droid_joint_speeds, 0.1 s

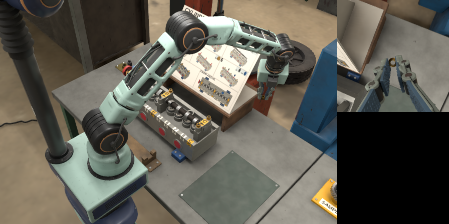R joints 11 41 -9 75 24 56 112, 657 -124 256, 22 17 -96, 62 -78 0, 13. Torso joints 427. Base. Camera -250 -600 1120, 46 53 -71, 75 -66 0

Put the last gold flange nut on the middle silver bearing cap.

[-0.02, -0.31, 0.01, 0.22, -0.03, 0.16, -0.08, 1.00, 0.000, 0.000, 0.000, 0.00]
